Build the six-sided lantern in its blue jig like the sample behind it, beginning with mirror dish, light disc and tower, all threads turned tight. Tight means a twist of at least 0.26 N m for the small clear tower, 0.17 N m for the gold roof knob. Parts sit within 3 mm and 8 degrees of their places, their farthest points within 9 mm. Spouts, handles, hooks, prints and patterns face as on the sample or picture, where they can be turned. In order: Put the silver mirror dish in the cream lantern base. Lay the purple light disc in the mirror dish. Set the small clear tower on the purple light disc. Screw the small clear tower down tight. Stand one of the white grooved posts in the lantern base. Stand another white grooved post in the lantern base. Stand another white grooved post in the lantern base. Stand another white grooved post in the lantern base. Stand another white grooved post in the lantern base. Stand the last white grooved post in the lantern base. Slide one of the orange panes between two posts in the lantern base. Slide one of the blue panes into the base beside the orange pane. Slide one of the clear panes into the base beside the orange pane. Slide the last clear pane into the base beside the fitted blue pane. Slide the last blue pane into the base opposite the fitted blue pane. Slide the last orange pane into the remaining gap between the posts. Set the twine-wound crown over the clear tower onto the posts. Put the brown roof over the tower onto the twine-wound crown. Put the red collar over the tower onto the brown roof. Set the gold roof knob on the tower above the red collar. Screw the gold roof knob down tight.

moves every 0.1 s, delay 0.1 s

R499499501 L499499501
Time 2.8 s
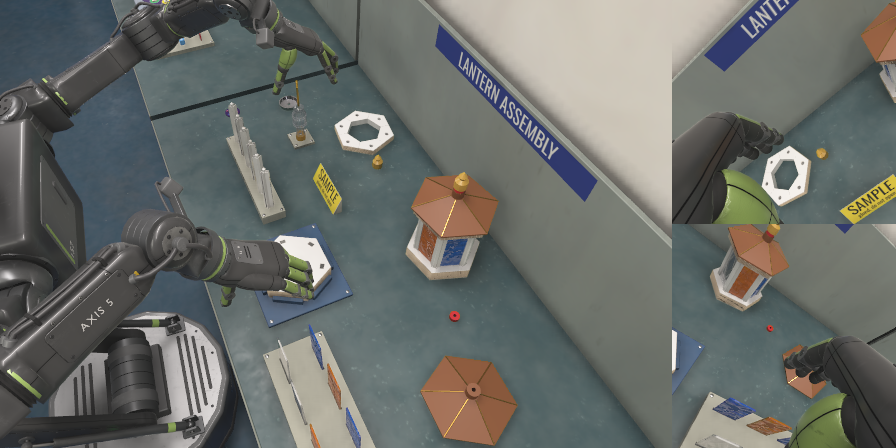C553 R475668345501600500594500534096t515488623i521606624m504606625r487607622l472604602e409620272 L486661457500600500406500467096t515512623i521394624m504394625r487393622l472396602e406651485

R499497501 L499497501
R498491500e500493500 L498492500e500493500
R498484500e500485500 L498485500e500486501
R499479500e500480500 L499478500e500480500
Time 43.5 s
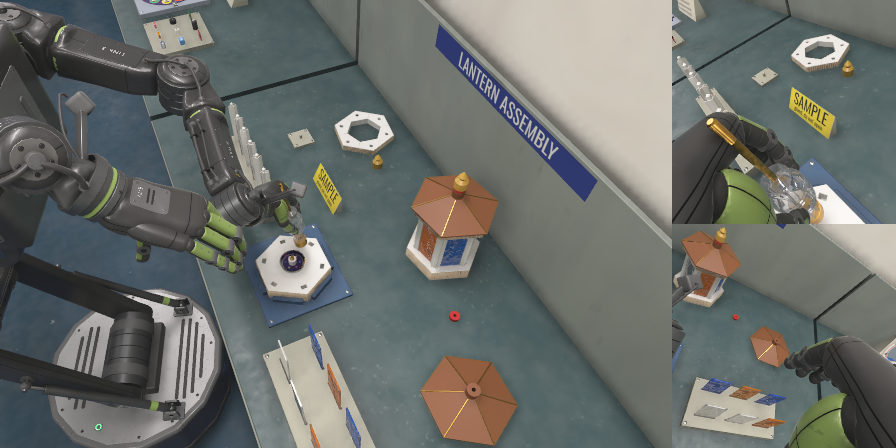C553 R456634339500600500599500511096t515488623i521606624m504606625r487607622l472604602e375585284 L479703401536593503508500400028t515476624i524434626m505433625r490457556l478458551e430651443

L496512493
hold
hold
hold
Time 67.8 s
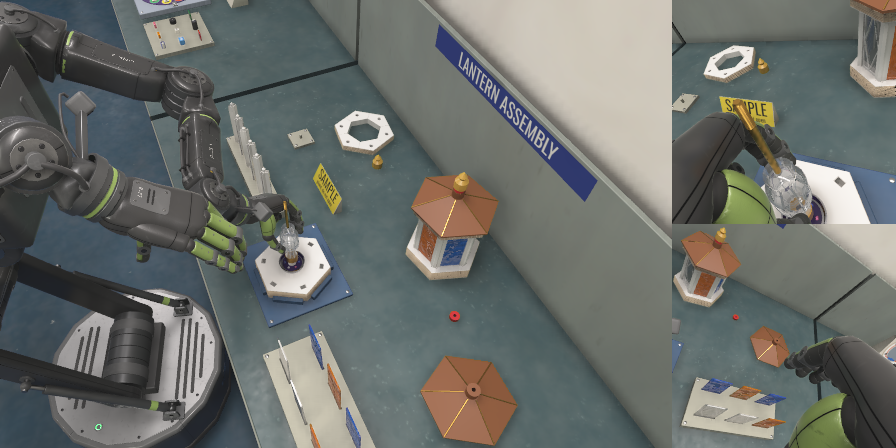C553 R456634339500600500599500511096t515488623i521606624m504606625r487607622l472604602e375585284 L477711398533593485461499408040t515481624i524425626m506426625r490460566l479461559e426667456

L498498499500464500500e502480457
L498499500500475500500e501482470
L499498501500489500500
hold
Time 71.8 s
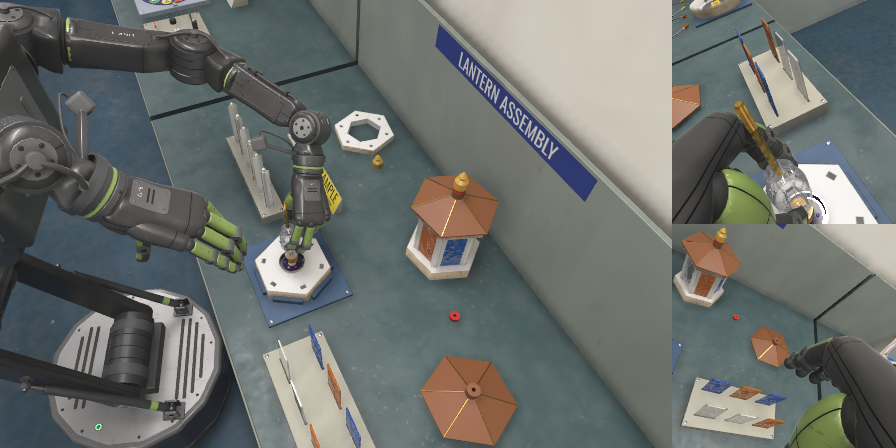C553 R456634339500600500599500511096t515488623i521606624m504606625r487607622l472604602e374585284 L478710398466593488467500594030t515476624i524431625m506430624r490457556l478458551e428655471

L498500502500479500500t500504500i499496500m500497500
L498499502500473499500i500497500e493489530
L498498502500472499500r500501502l500501501
L498498502500471500500i500499500m500499500r500500504l500502504e498476519
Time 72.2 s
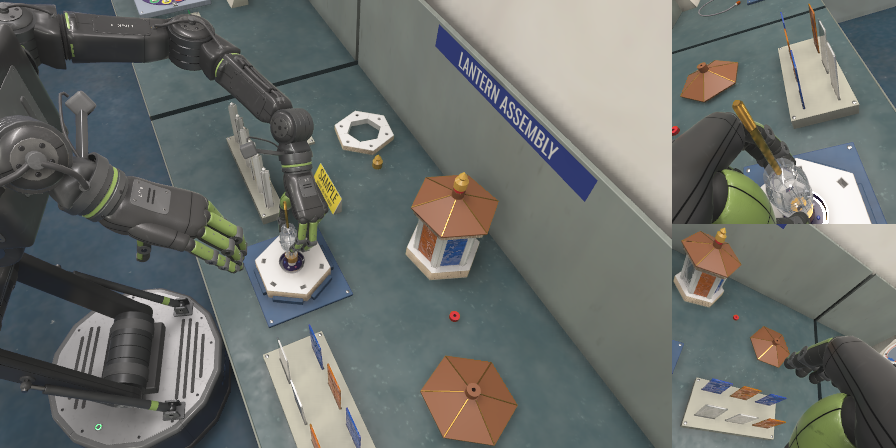C553 R456634339500600500599500511096t515488623i521606624m504606625r487607622l472604602e374585284 L478711398472593478439500579038t514480624i523427625m506427624r490457556l478458551e426653481

L497499501500472500500t501501500i500499500r500501503l501503504
L497498500499475500500i500499500r500502506l501501505e499483508
L497498500499476501500m501499501e496502507
L497500501500475501500r500501505l500500503e494517506
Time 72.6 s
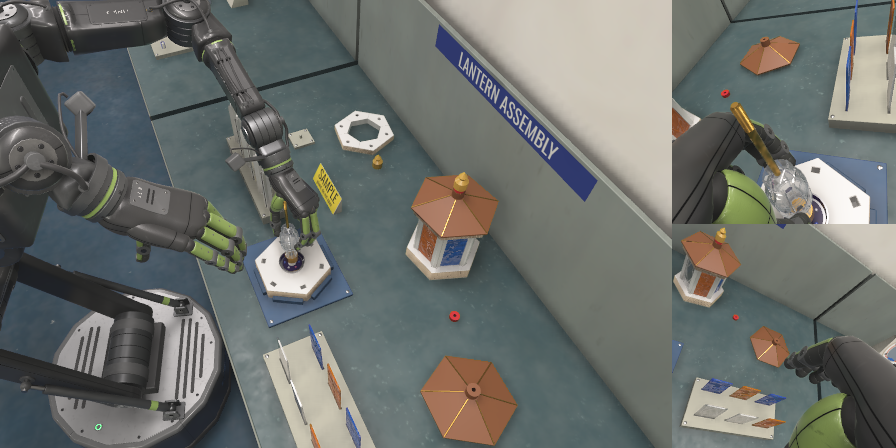C553 R456634339500600500599500511096t515488623i521606624m504606625r487607622l472604602e374585284 L477710398482593469413500549039t515480624i523426625m506426625r490459562l479461556e425644488

L497500502500470500500r500500502
L498498501500465499500r500500502l500500502
L498498500500461499500
L498498500500457499500
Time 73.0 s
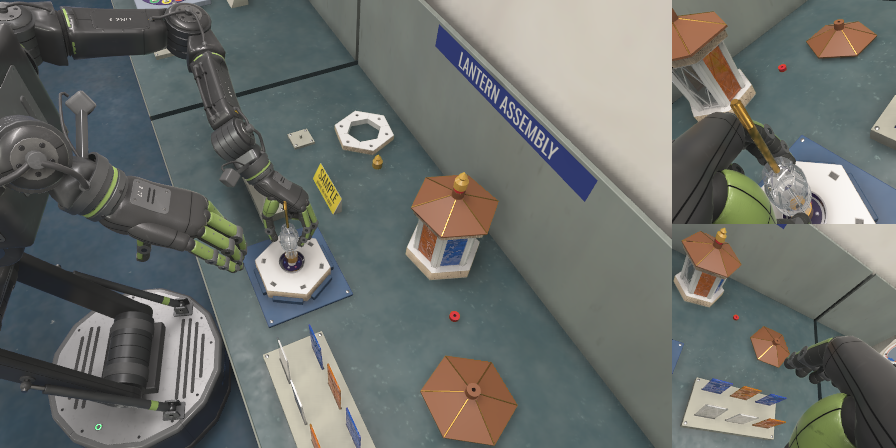C553 R456634339500600500599500511096t515488623i521606624m504606625r487607622l472604602e375585284 L476711398498593464400499504040t515481624i523426625m507425625r490460566l478461559e424652488

L498498499500454500500e509516464
L497499498500453500500
L497500498501453500500e509513448
L497500499501454500500
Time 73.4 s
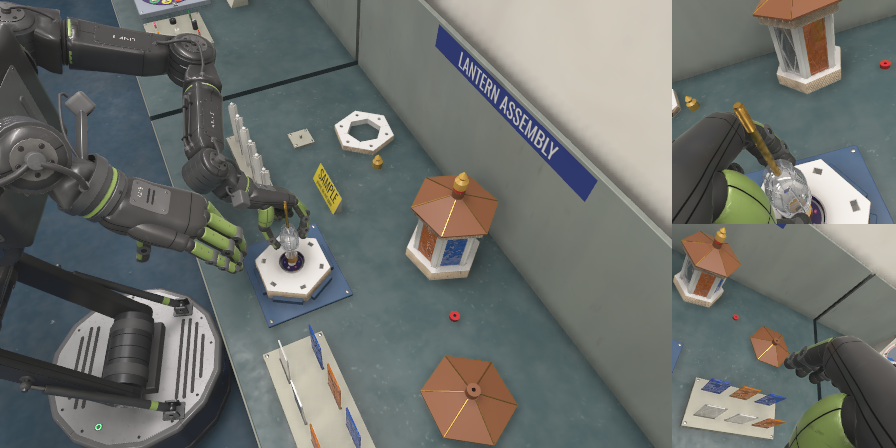C553 R456634339500600500599500511096t515488623i521606624m504606625r487607622l472604602e375585284 L477710398521593470420499440040t515481624i523426625m507425625r490460566l478461559e426660474

L497499498501454500500
L497499498501453501500e500502441
L497499498501456501500e500491445
L498498498500464500500e500485456
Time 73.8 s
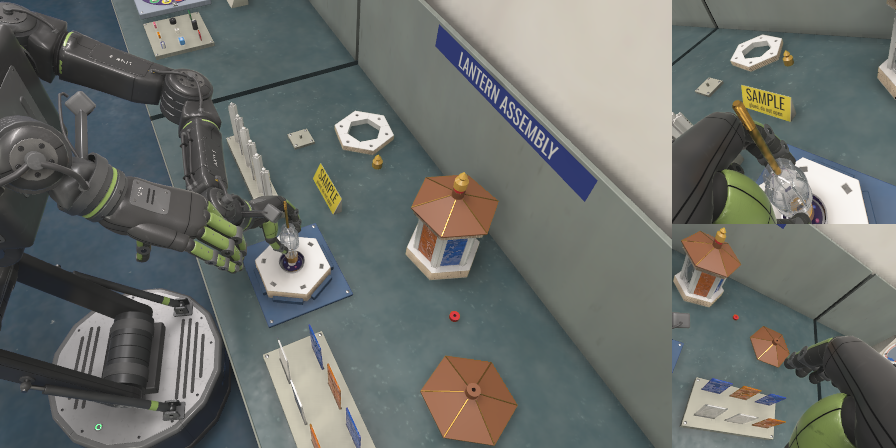C553 R456634339500600500599500511096t515488623i521606624m504606625r487607622l472604602e375585284 L477711398535593491478499403040t515481624i523426625m507425625r490460566l478461559e427664450

L499499499500476500500e500485470
L499498501500489500500
hold
hold
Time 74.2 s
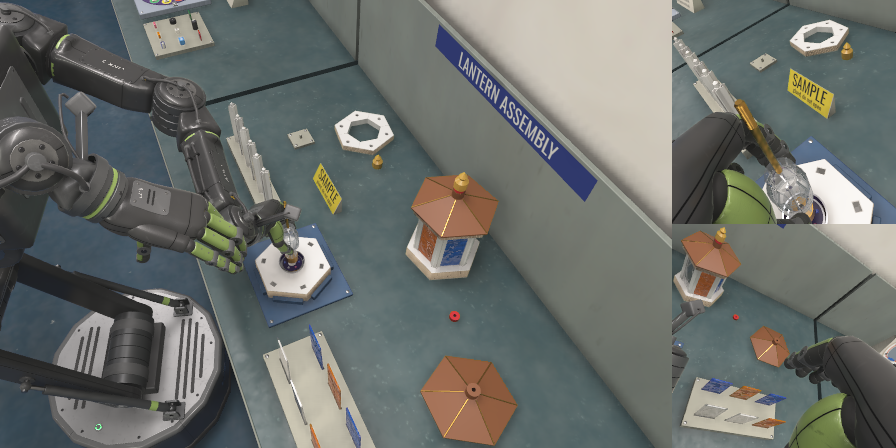C553 R456634339500600500599500511096t515488623i521606624m504606625r487607622l472604602e375585284 L477710397536593502508499400040t515481624i523426625m507425625r490460566l478461559e427659437

hold
L499500501t500496501i500504501m500505500
hold
Lt500496500i500505500m500506500
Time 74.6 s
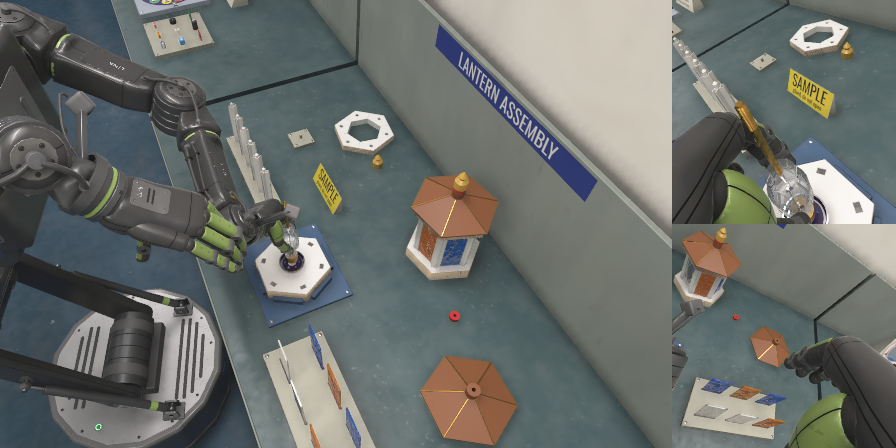C553 R456634339500600500599500511096t515488623i521606624m504606625r487607622l472604602e375585284 L477711398536593502507499400036t515479624i524428626m507428626r490460566l478461559e427659437

L499499501500503500500t500497499i500503499m500502499
L498499501500512500500t500491498i500506498m499505498r500500498l501500498
L499499502500523500500t501484496i499508498m499507497r500500497
L500499503499535500500t501479494i499512497m499510497l501500497e507493541
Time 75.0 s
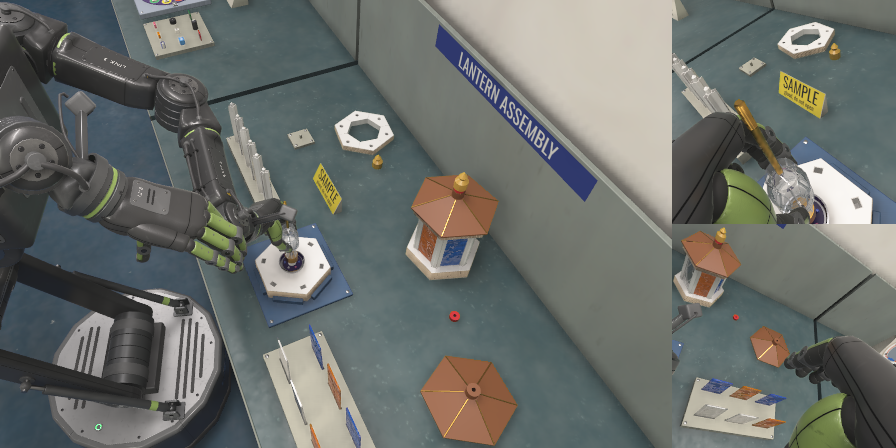C553 R456634339500600500599500511096t515488623i521606624m504606625r487607622l472604602e375585284 L477711398535593498495500400030t516476624i524430625m506430625r490460565l479461558e428659440

L500499504499543500500t501479494m500510497r500500497
L500499504500545500500t501479494i499513497r500500497l500500498e503485552
L500499503500546500500i498512497l500500498e499484551
L501499503500546500500t501481495i498511498r500500497l500499498
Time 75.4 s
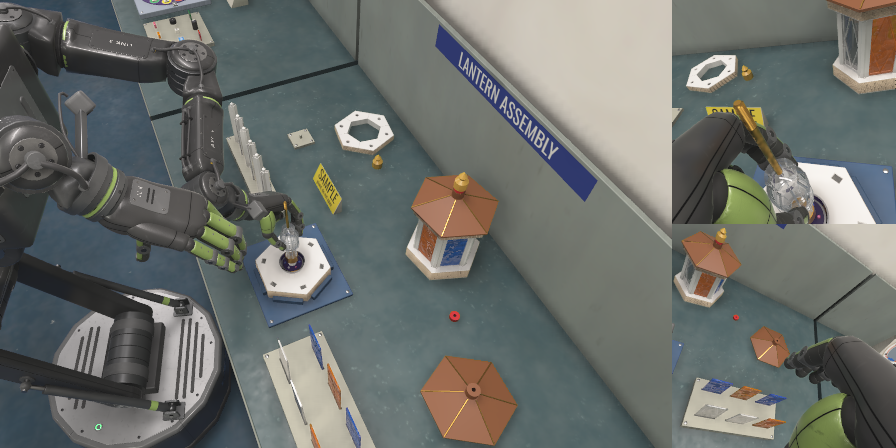C553 R456634339500600500599500511096t515488623i521606624m504606625r487607622l472604602e375585284 L477711398527593477436499423029t516475624i524431625m506432625r491460561l479461556e430655461

L501499502499546500500t500482496i498510498m500508498l500499498e492486547
L501499502499546500500t500484496i499509498m500507498r499500497l500499498
L501499501500545500500t500486496i499508498m500506498r499499498l500499498e491484533
L501500501500543501500t499489497i499507498m500505498r500499498l500499498
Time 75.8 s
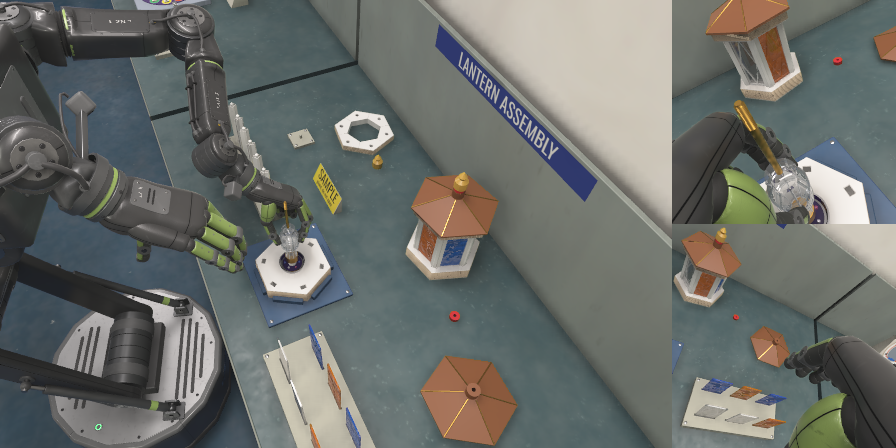C553 R456634339500600500599500511096t515488623i521606624m504606625r487607622l472604602e375585284 L477711398506593465402499482029t516475624i524431626m506431625r490460558l479459553e427649481

L500500500499539501500t499491498i499506499m500505499r500499499e497478513
L500500500499533501500i499507498r500499499l500499499
L500500500499526500500t500489497i499509498m500507498
L500500500499521500500r500498499
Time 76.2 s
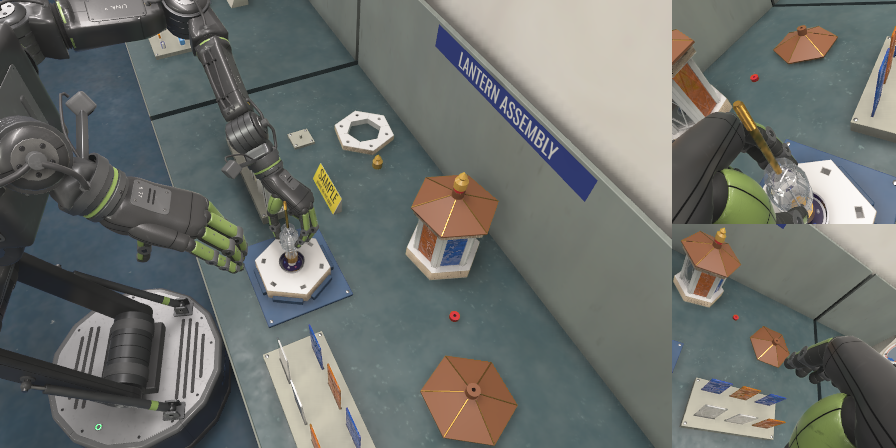C553 R456634339500600500599500511096t515488623i521606624m504606625r487607622l472604602e374585284 L477711399486593467407499537030t515475624i524430625m506430625r490459557l478458551e426639487

L500499500500520500500t501488497
L501499500500520500500t501486497i498510498m500508498e500523497
L500499499500523501500e497540497
L500499499500527500500t500490498i499506499m500505499e497545489
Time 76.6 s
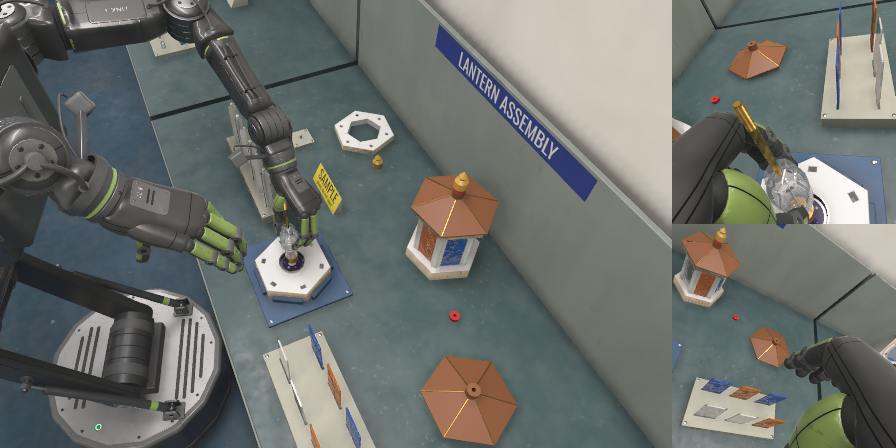C553 R456634339500600500599500511096t515488623i521606624m504606625r487607622l472604602e374585284 L477711398477593472422500563029t515475624i524431625m506431625r490457556l478458551e427640486

L500499499500529500500t500491498m501504499e500539478
L499500499499529500500t500492498i499505499m501503499
L499500499499529500500
L498499500500520500500
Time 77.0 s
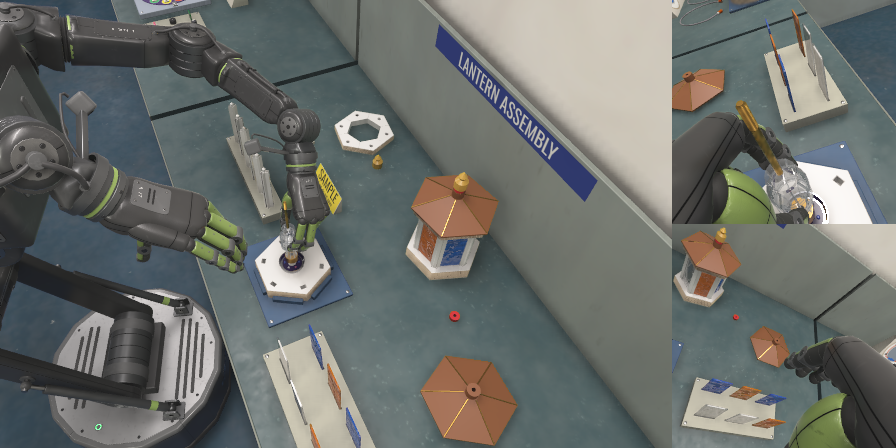C553 R456634339500600500599500511096t515488623i521606624m504606625r487607622l472604602e374585284 L478711398467593483456500590030t515476624i524430626m507431625r490457556l478458551e426656478

L498499500500508499500t500489498i499507499m500505499
L498499501500502499500t501486497i499508498m500506498
Lt501484496
Lt501487497i499507498
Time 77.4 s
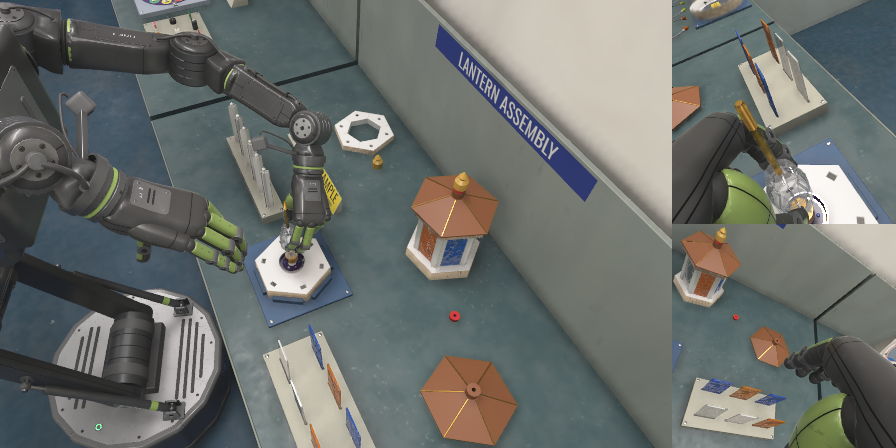C553 R456634339500600500599500511096t515488623i521606624m504606625r487607622l472604602e374585284 L478711398466593487467501595029t515475624i523431626m506431625r490457556l478458551e428657471

Lt500494499i500503499m500503499
L498499501501499500500t500501500i500500501m500500501
L498499501501491500500t500503500i500498500m500498500
L498500502500480500500t500505500i500496500m500496500
L498500503500474500500m500496500
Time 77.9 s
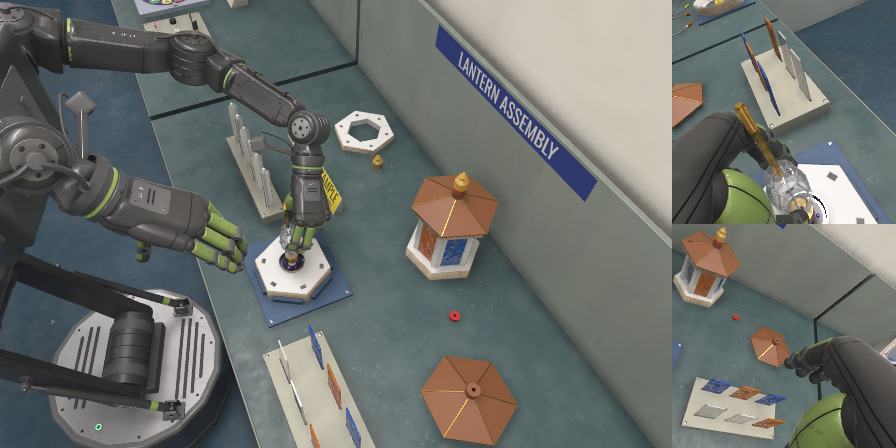C553 R456634339500600500599500511096t515488623i521606624m504606625r487607622l472604602e374585284 L478711398466593486462500593033t514478624i523430626m506430625r490457556l478458551e428656473

L498498503500471499500i500496500m500497500r500500501l500500501e494487528
L498498502500470499500i500498500r500502504l501502503
L497499501500471500500m500499500r500501503l501503504
L497499500499473501500r500502506l500501504e498487510
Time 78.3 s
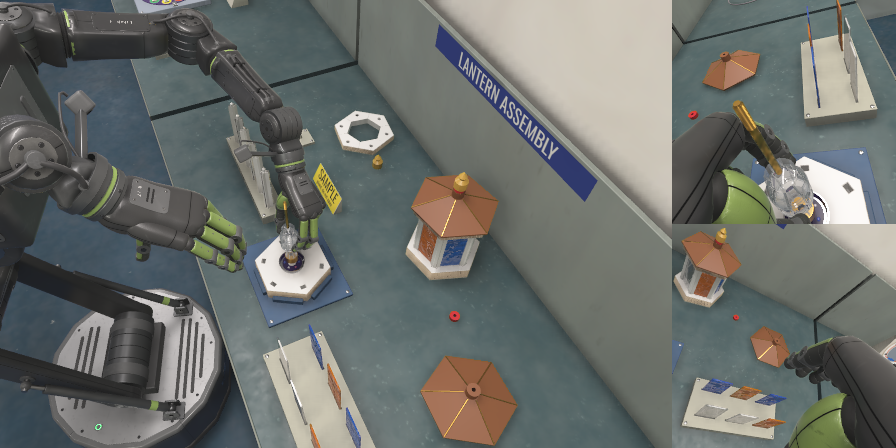C553 R456634339500600500599500511096t515488623i521606624m504606625r487607622l472604602e374585284 L477711399475593474427500569040t515481624i524425626m506426625r490458557l478458552e425652486

L497499501499474501500l500500503e496503507
L497499501500472500500r500500504l500500503e493519505
L497499501500468500500r500500502
L498498501500464499500r500500502l500500502
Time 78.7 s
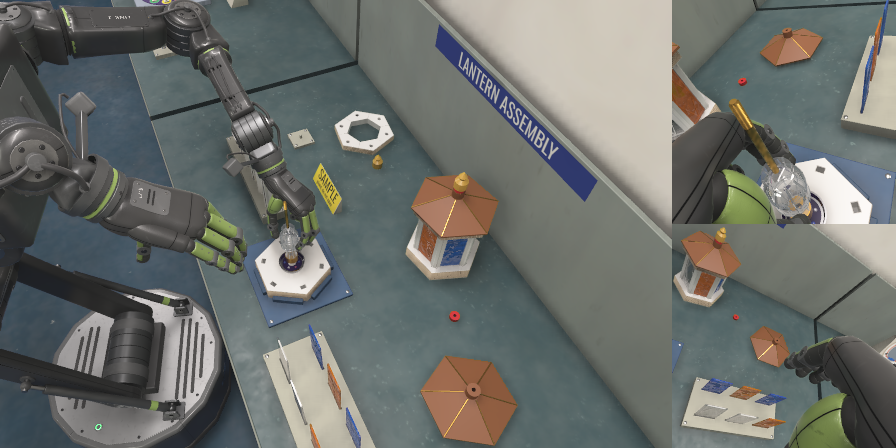C553 R456634339500600500599500511096t515488623i521606624m504606625r487607622l472604602e375585284 L476711398486593466406499535041t515481624i524425626m506426625r490460563l478460557e423652490

L498498500500460499500
L498499500500456500500r500500501
L498499499500454500500l501501501e509516461
L497499499501453500500
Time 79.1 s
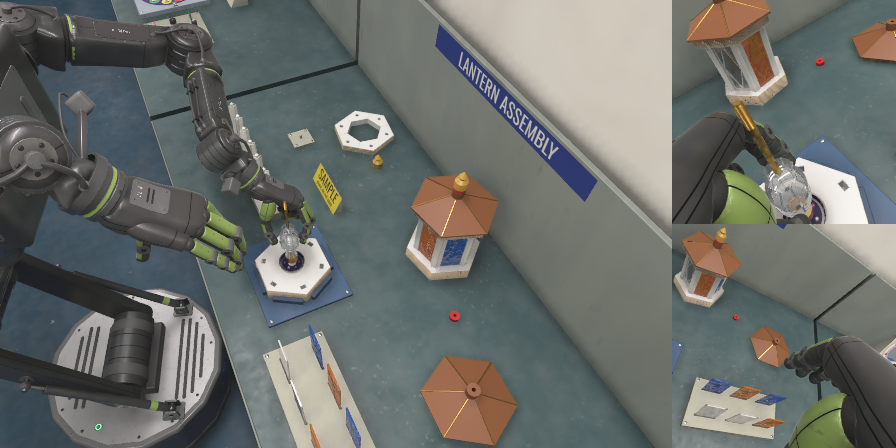C553 R456634339500600500599500511096t515488623i521606624m504606625r487607622l472604602e375585284 L477711398508593464403499476041t515481624i524425626m506425625r490460565l478460559e423662483

L497499499501453500500
L497500498501453500500e505510443
L497500498501453501500e506496443
L497499498501454501500e506485444
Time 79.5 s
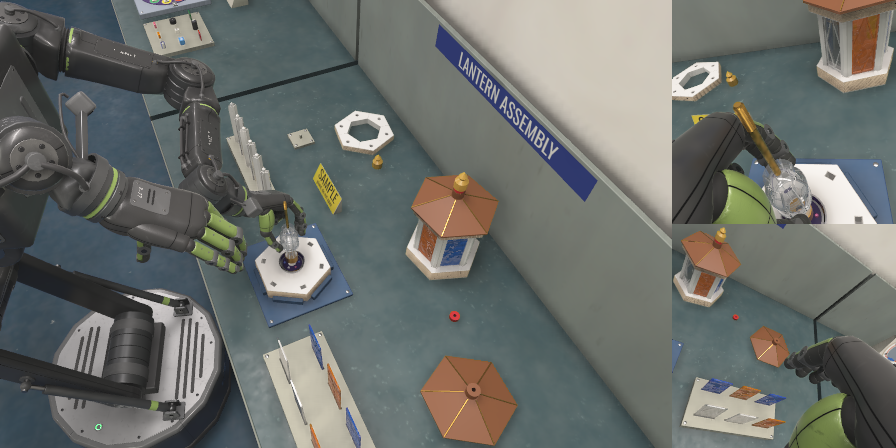C553 R456634339500600500599500511096t515488623i521606624m504606625r487607622l472604602e375585284 L477711398529593478442499419041t515481624i524425626m506425625r490460566l479461559e426667461

L498498498501458500500e503483449
L498498499501466500500e501482458
L498498500500478500500e501485473
hold
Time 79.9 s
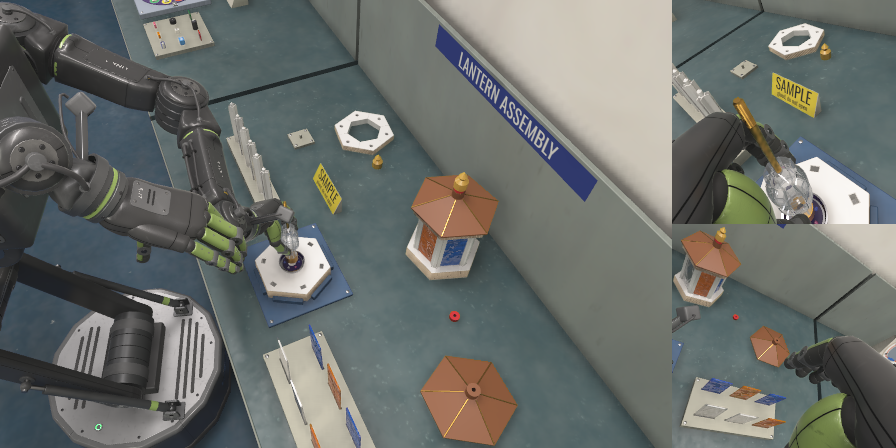C553 R456634339500600500599500511096t515488623i521606624m504606625r487607622l472604602e375585284 L477711397536593500500500400041t515481624i524425626m506425625r490460566l479461559e427661440

hold
L499499501500500500500
hold
Lt500499500i500502500m500501500
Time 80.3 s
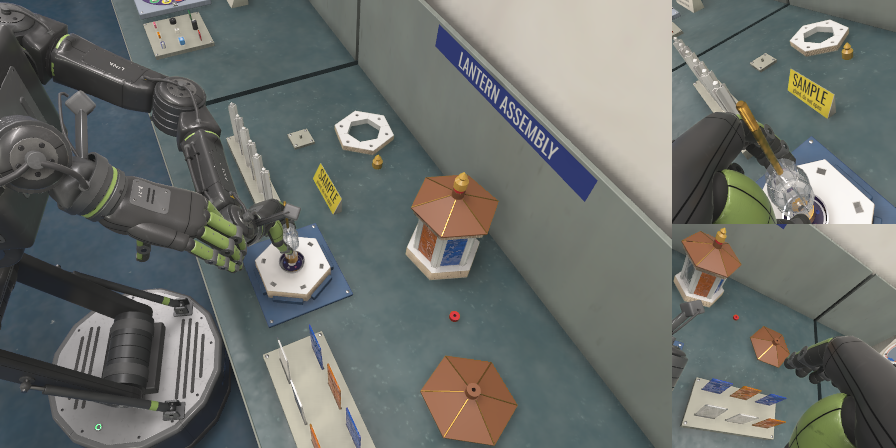C553 R456634339500600500599500511096t515488623i521606624m504606625r487607622l472604602e375585284 L477711398536593502508499400041t515481624i524425626m506425625r490460566l479461559e427659437

Lt500495500i500506500m500505500
L499499501500501500500
Lt500496500i500505500m500505500
L499499501t500501500i500502499m500501500
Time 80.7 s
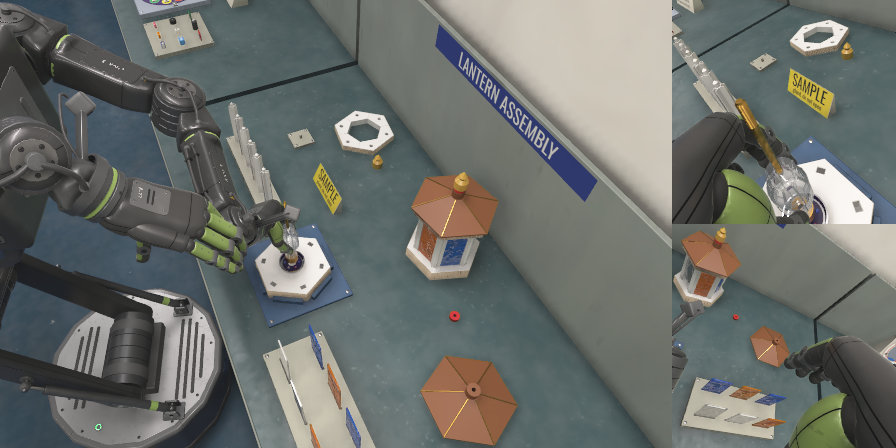C553 R456634339500600500599500511096t515488623i521606624m504606625r487607622l472604602e375585284 L477711397536593502507500400034t515478624i524429626m506428625r490460566l479461559e427659437

L499499501499508500500t501492498i499506498m500504498r500500499l500500499
L499499501499519500500t502481495i499510497m500508497r500500497l500500497
L499499502500530500500t502475493i499514497m499512496e506495534
L500499504500540500500t502475492i499515496m499512496r500500497l501500497
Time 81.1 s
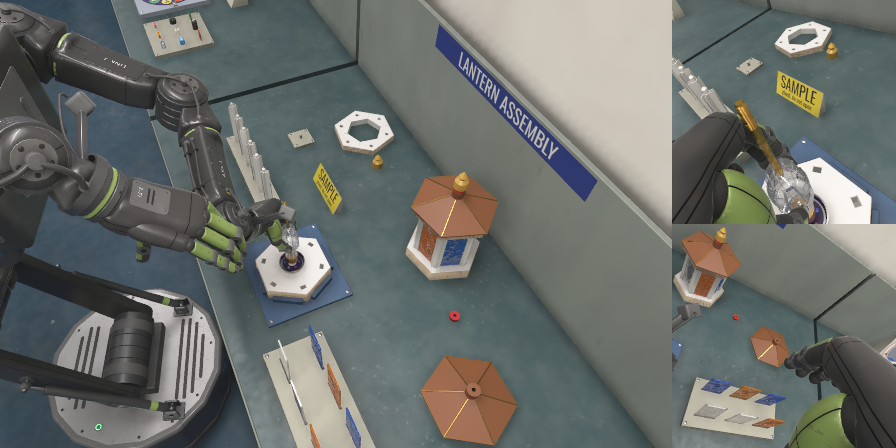C553 R456634339500600500599500511096t515488623i521606624m504606625r487607622l472604602e375585284 L477711397536593497493499400030t515475624i523430625m506430625r491460564l479461558e428659443

L500499504500545500500t502475492i498516496m500513496r500500497
L500499504500546500500t502477493i498514496m500511496l501499498e501484552
L501499503500546500500t501479494i498513497m500510497r499500497l500500498e498481550
L501499502499545500500t501481495i499511497m500509497l500500498
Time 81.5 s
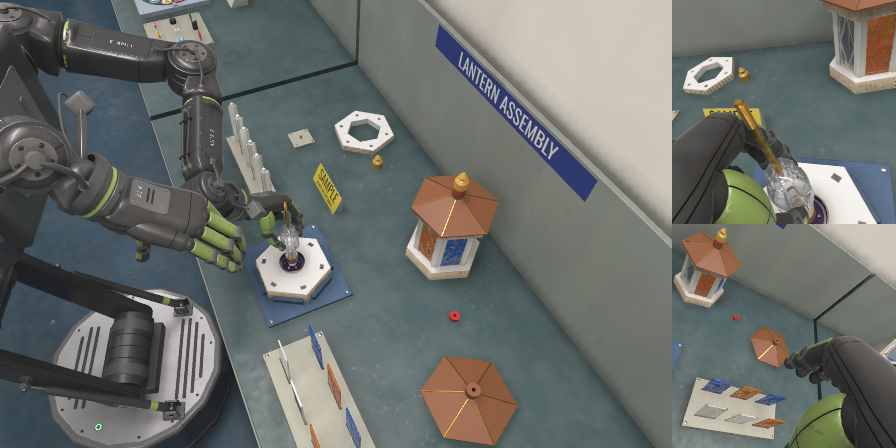C553 R456634339500600500599500511096t515488623i521606624m504606625r487607622l472604602e375585284 L477711398527593476434500425029t515475624i524431625m506431625r491460561l479461555e430654464

L501499502499546500500t500484496i499510498m500507498r500499497l500500498
L501500501500546500500t500486497i499509498m500506498l500499498e490484538
L501500501500544500500t500488497i499508498r500499498
L500500500500540501500t500489497m500505498r499499499l500499499
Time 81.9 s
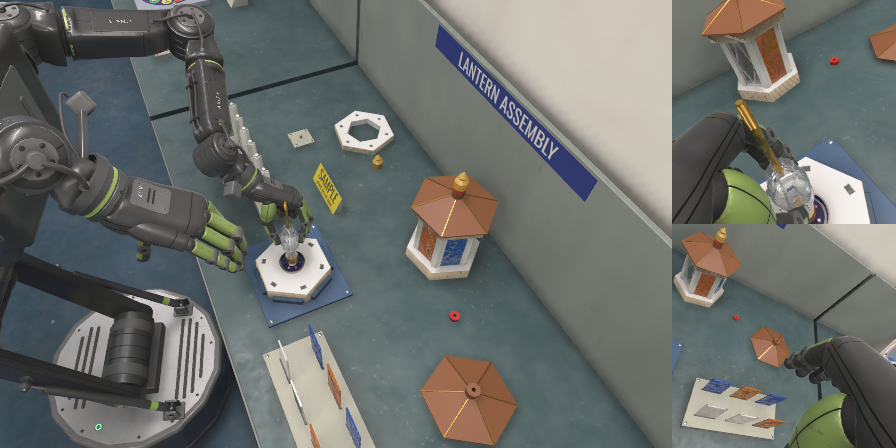C553 R456634339500600500599500511096t515488623i521606624m504606625r487607622l472604602e375585284 L477711398505593465401500485029t515475624i524431625m506431625r490459558l479460552e427647483

L500500500499536501500t500490498m500505499l500499499e501478504
L499500499499529501500t500489497m500507498r500499499
L499500499499523500500t501485497i498511498m499509498r500498499
L500500499500520500500t501484496l500499500
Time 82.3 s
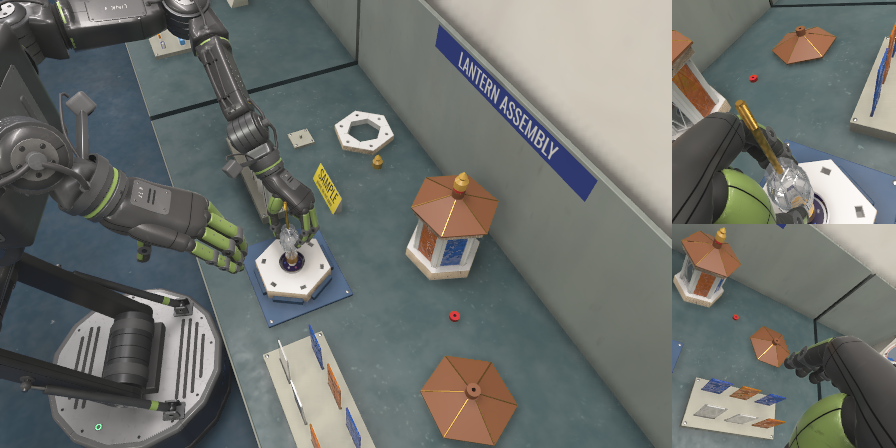C553 R456634339500600500599500511096t515488623i521606624m504606625r487607622l472604602e374585284 L477711399486593467407499537030t515475624i524430625m507430625r490458556l478459551e426638487

L500500499500520500500e501515496
L500500499500522500500t501485496e497534499
L500500499500526500500t501486497i499508498m500506498e497544492
L500500499500529500500t501488497m501505498e499543481
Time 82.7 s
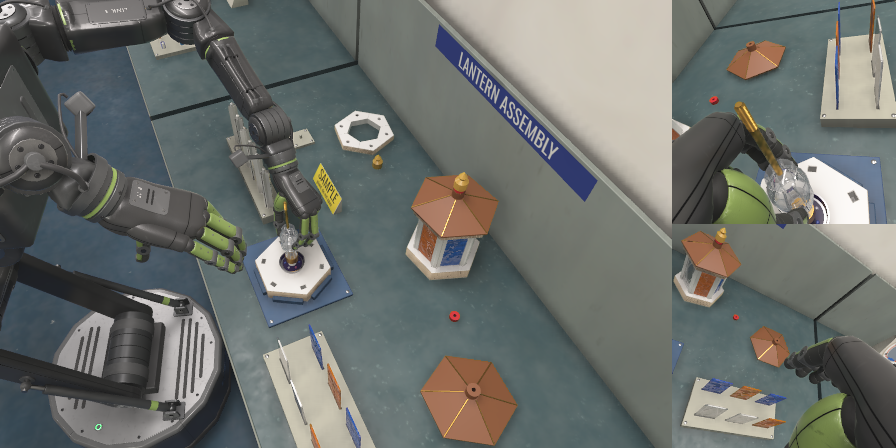C553 R455634339500600500599500511096t515488623i521606624m504606625r487607622l472604602e374585284 L477711398477593472423500564029t515476624i523431626m506431625r490457556l478458551e426643486

L499500499500530500500t501489498i500507498m501504499e501533473
L499500499500529500500t500490498
L498500499499524500500t500489498m500504499
L497499500499513500500
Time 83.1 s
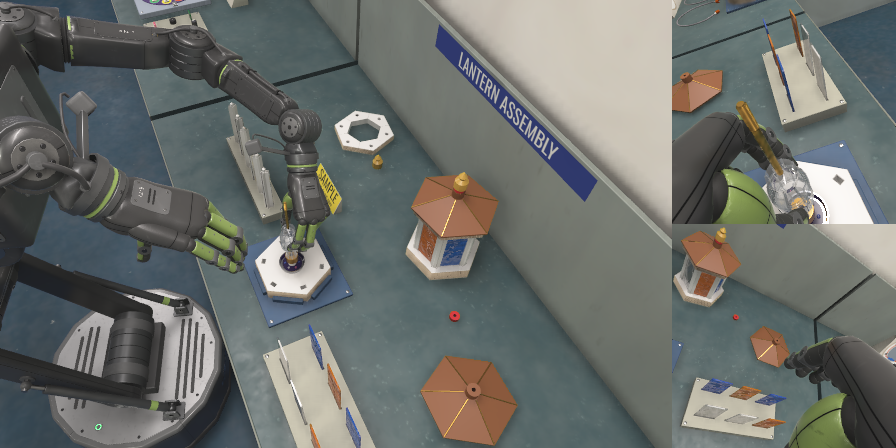C553 R456634339500600500599500511096t515488623i521606624m504606625r487607622l472604602e374585284 L478711398467593484457500590030t515476624i524431625m507431625r490457556l478458551e427657475

hold
hold
hold
L498500501501500499500t501493498i499504499m500503499
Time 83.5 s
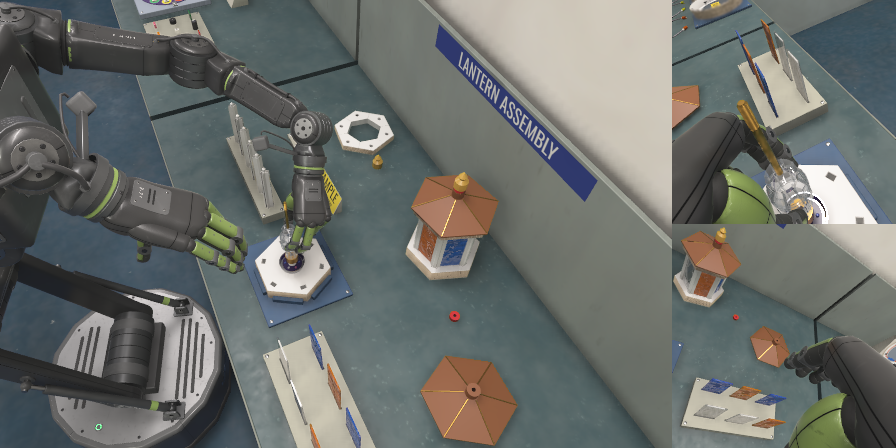C553 R456634339500600500599500511096t515488623i521606624m504606625r487607622l472604602e374585284 L478711398465593487467501594030t514476624i524431625m506431625r490457556l478458551e428657471

L498500501501498499500t500499500i500501500m500501500
L498500501501488499500t500502500i500498500m500498500
L498500502501477500500t500504500i500496500m500496500
L498499503500472500500t501504500i500495500m500496500e493488532
